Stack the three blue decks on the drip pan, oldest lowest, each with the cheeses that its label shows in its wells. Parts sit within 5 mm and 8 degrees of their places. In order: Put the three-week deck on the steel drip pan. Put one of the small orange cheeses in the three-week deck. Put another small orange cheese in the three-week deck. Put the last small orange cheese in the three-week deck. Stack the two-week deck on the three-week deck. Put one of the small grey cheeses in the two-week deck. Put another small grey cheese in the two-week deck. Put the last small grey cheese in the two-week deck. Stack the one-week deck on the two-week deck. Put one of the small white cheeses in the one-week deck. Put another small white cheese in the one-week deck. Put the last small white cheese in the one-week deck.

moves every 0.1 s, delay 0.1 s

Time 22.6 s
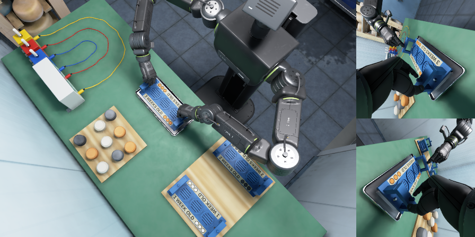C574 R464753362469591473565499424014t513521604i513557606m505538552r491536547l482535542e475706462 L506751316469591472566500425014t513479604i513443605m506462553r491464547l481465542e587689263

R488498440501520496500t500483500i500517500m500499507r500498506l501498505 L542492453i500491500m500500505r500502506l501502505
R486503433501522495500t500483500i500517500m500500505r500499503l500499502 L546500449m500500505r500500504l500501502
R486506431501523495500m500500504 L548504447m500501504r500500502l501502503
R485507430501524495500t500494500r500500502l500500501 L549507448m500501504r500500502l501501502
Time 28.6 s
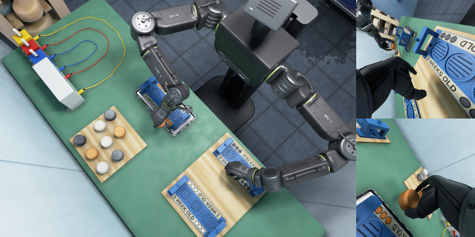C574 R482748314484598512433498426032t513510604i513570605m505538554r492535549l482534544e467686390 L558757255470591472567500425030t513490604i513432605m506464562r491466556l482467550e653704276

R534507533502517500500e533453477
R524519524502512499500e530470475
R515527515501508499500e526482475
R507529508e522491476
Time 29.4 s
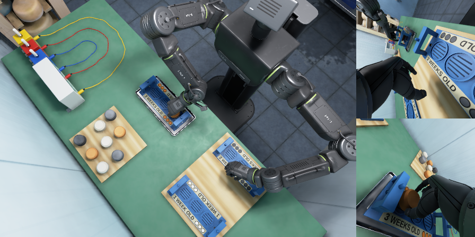C574 R496757326488598517417500444032t513510604i513570605m505538554r492535549l482534544e483666376 L558757255470591472567500425030t513490604i513432605m506464562r491466556l482467550e652704276

R500513501
R501508502
hold
R500502502
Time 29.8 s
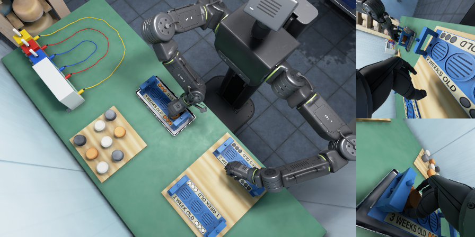C574 R497763326488598517417500444031t512510604i512570605m505538554r492535549l482534544e482670374 L558757255469591472567500425030t513490604i513432605m506464562r491466556l482467550e652704276

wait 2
Rt500503500i500496500
R500499502t499500500i500500501 L500498501
R500495502t500499500i500501500 L500495501
R499489502t500498500i500501500 L500490501
R493478506499502500500t500498500i500502500 L500482502
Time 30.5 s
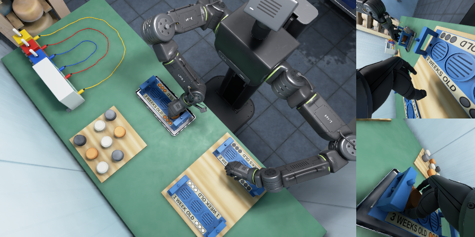C574 R497763327488598517417500444033t512509604i512572605m505538554r492535549l482534544e482670374 L558757255470591472567500425030t513490604i513432605m506464562r491466556l482467550e652704276

R485471512499503500500t500497500i500503500e495479525 L500476502
R471470522497506500500t500491500i500508500m500499503r500500502l500499502e488478539 L500476502
R458475531496509500500t501491500m500500505l500499503e482482550 L500480502
R448481538495511500500m500499506r500499505e478489558
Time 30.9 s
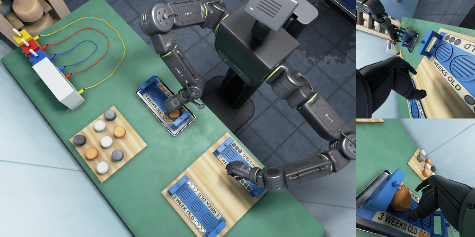C574 R492756329489598516415499447039t511506604i512576605m505537555r492535549l482534544e481664381 L558751255469591472566500425030t513490604i513432605m506464562r491466556l482467550e653704276

R444484541496512499500m500500505e479494563 L499494501
R443485542496512499500r500499504l500500501e482497565
R443486541495512499500m500500502l500500501e486501566
R443486541495512500500i501500500e488506566 L501499501
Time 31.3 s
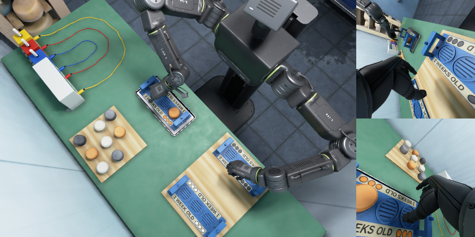C574 R475750342492599512409497458048t513499604i512581605m505537561r492534554l482533547e474661402 L558748255469591472567500425030t513490604i513432605m506464562r491466556l482467550e653704276

R443486542495512500500l501500503e488517569
R442486542495513500500r500500501e490524569
R442487542495513500500e492533568
R442487542495513500500e496538563
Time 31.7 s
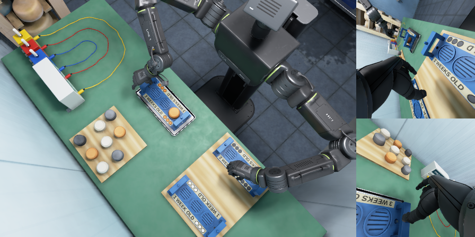C574 R457745355494600507404496471048t513499604i513581605m505536562r492534555l482533550e470665425 L558748255469591472567500425030t513490604i513432605m506464562r491466556l482467550e653704276

R442487542495512500500e500539557
R443487542495512500500e503539551
R443487542495512500500e505535541
R443487542496513500500e505532532
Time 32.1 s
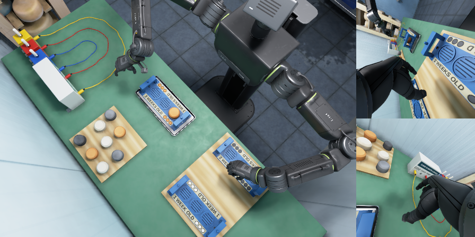C574 R438741369495600502401496485048t513499604i513581605m505536562r492534556l482533550e470678445 L558748255469591472567500425030t513490604i513432605m506464562r491466556l482467550e653704276

R442487542496513500500
R442488542495513500500
R442489542495512500500
R442492542495512500500
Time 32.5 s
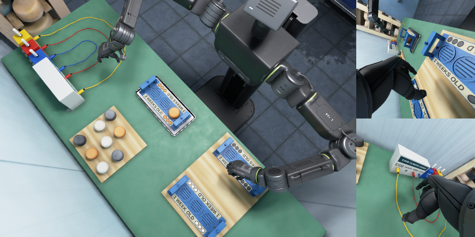C574 R419737383496600497400496499048t513499604i513581605m505536562r492534556l482533550e472687455 L558748255470591472567500425030t513490604i513432605m506464562r491466556l482467550e653704276

R442493542495512501500e499510502
R442494541495513501500e497508497
R442495542495513501500
R442495541495513500500
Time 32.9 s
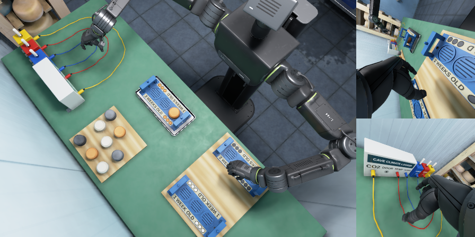C574 R400735397496600492401498513048t513499604i513581605m505536562r492534556l482533550e473690457 L558748255470591472567500425030t513490604i513432605m506464562r491466556l482467550e653704276

R443495540495512500500
R448495536495511501500
R455495531496510501500
R467496522497508501500
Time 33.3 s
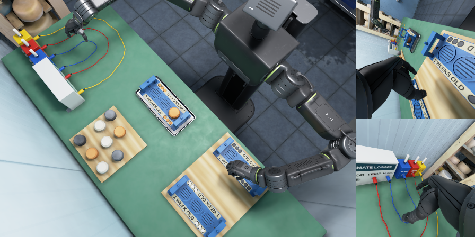C574 R381734411496599486404500527048t513499604i513581605m505536562r492534556l482533550e470691452 L558748255470591472567500425030t513490604i513432605m506464562r491466556l482467550e653704276

R477496514
R488497506
R495498502
R499499500500501501500
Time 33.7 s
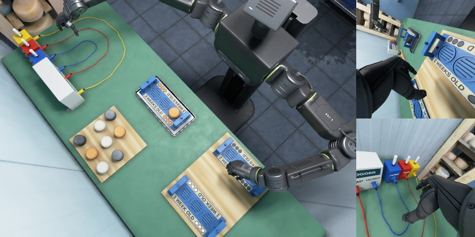C574 R372733417495599484406501533048t513499604i513581605m505536562r492534556l482533550e467690446 L558748255470591472567499425030t513490604i513432605m506464562r491466556l482467550e653704276

hold
hold
R501499500
hold
hold
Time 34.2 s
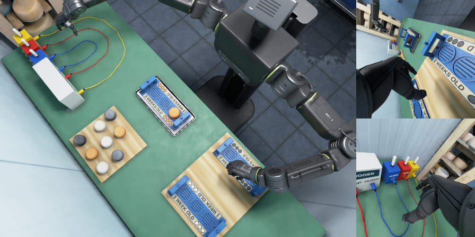C574 R371733417494599484406500534048t513499604i513581605m505536562r492534556l482533550e467691445 L558748255470591472567500425030t513490604i513432605m506464562r491466556l482467550e653704276

R502499500 L502500500
R502499499
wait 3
R501499501
hold
B500500503
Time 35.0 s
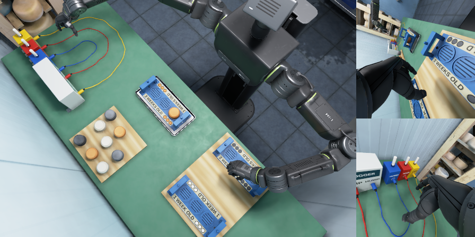C574 R372733417494599484406500534048t513499604i513581605m505536562r492534556l482533550e467690445 L558748255470591472567500425030t513490604i513432605m506464562r491466556l482467550e653704276

B500500512
B500500525
B500500538
B500500550
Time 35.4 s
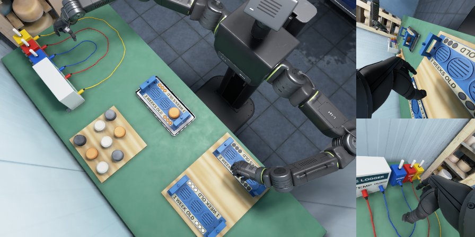C574 R370733407495598484405500530048t513499604i513581605m505536562r492534556l482533550e465690441 L565748254471591471570499429030t513490604i513432605m506464562r491466556l482467550e657704279

B500500561
B500500569
B499500574
B499499578
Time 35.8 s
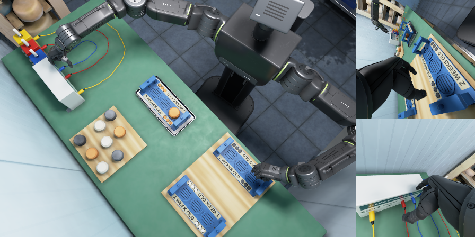C574 R371733368498599483401500512048t513499604i513581605m505536562r492534556l482533550e458690420 L589748252477591466582499442030t513490604i513432605m506464562r491466556l482467550e674704292

B500499580
B500500578
B500500574
B500500568
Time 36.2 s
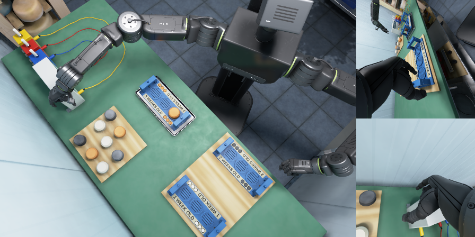C574 R381733320502599483401500489048t513499604i513581605m505536562r492534556l482533550e454690391 L620748257485591462593500462030t513490604i513432605m506464562r491466556l482467550e694704315

B500500560
B500500549
B499500537
B500500525
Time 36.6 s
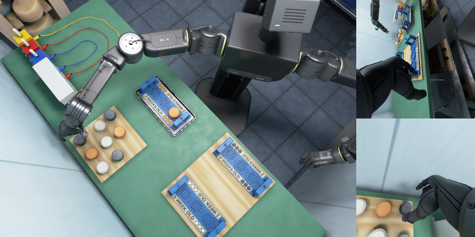C574 R395733288504599484404500473048t513499604i513581605m505536562r492534556l482533550e456690368 L641748265491591460598500478030t513490604i513432605m506464562r491466556l482467550e705704335

hold
hold
hold
hold
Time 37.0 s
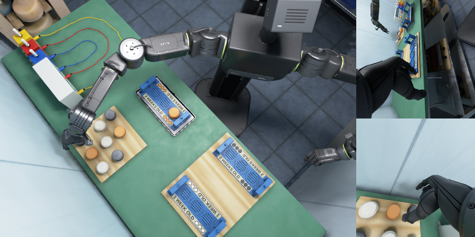C574 R398733282505599484404500470048t513499604i513581605m505536562r492534556l482533550e457690362 L645748266492591460598500481030t513490604i513432605m506464562r491466556l482467550e707704341

hold
hold
hold
R501504500
R501510500
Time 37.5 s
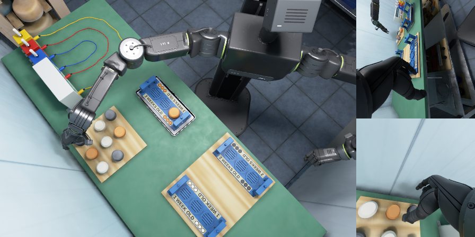C574 R398733282505599484404500470048t513499604i513581605m505536562r492534556l482533550e457690362 L644748266493591460598500481030t513490604i513432605m506464562r491466556l482467550e707704341

R502521499
R502532498500499500500
R503544496
R503552495
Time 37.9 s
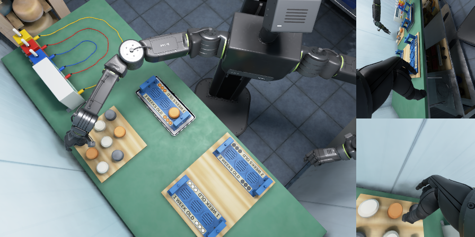C574 R398740281505599484405500470048t513499604i513581605m505536562r492534556l482533550e456692362 L644748266493591460598500481030t513490604i513432605m506464562r491466556l482467550e707704341

R503552496
R503547497500499500500
R502535498
R502523500
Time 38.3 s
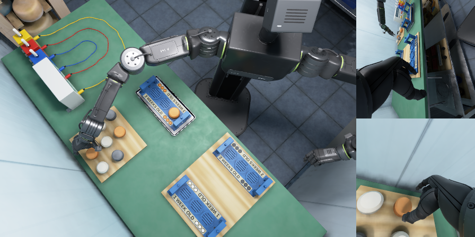C574 R399757280505599484405500469048t513499604i513581605m505536562r492534556l482533550e457698359 L644748266493591460598499481030t513490604i513432605m506464562r491466556l482467550e707704341

R501512501
R501504501499500500500
hold
hold
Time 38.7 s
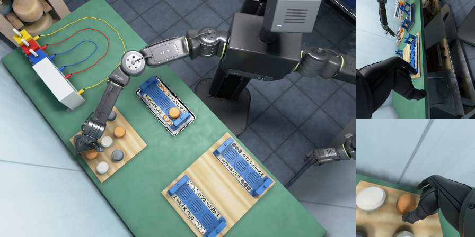C574 R399762279505599484405500469048t513499604i513581605m505536562r492534556l482533550e457701357 L644748266493591460598500481030t513490604i513432605m506464562r491466556l482467550e707704341

hold
R501503500t500507500i500494500e502499495
R501507500
R502514500
R502519500t500505500i500495500
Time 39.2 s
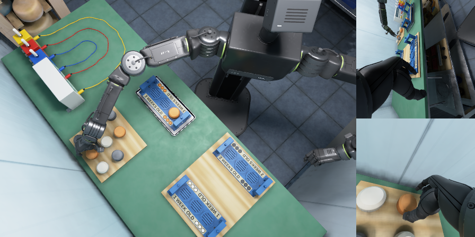C574 R399763279505598483405500469041t513503604i513576605m505536562r492534556l482533550e457701357 L644748266493591460598500481030t513490604i513432605m506464562r491466556l482467550e707704341

R502519500t500505500i500494500
R501515500
R501508501t500500501i500495500
Rt500503500r500500499
